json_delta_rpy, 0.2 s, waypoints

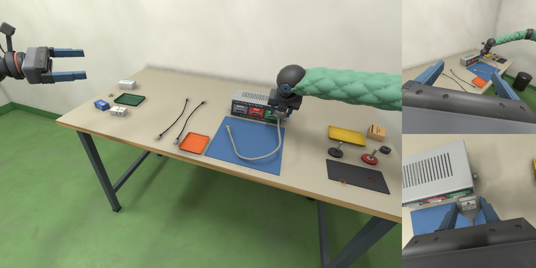R 910 -148 88, 48 -8 -87, -17 -99 0, 52. L 641 474 332, 59 -80 -10, -80 -56 -21, 110. Camera 146 21 527, 77 16 -61, 21 -98 0

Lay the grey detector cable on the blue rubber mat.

{"right": {"position": {"x": -1.8, "y": 0.1, "z": -41.7}, "rotation": {"roll": 0.2, "pitch": 0.0, "yaw": 0.0}, "grip": 0.38}, "left": {"position": {"x": 0.2, "y": -0.3, "z": 0.0}, "rotation": {"roll": 0.1, "pitch": -0.1, "yaw": 0.0}}}
